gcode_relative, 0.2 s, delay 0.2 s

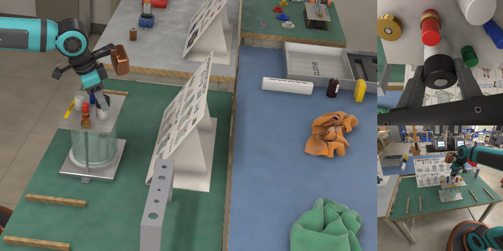R 501 -3 985, 37 1 -93, -3 100 0, 40. Camera 334 -1427 1841, 24 80 -54, 97 -24 7

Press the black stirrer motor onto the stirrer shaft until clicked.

G91 G1 X-0.1 Y0.0 Z0.0 A-0.4 B0.0 C0.1 S52.9
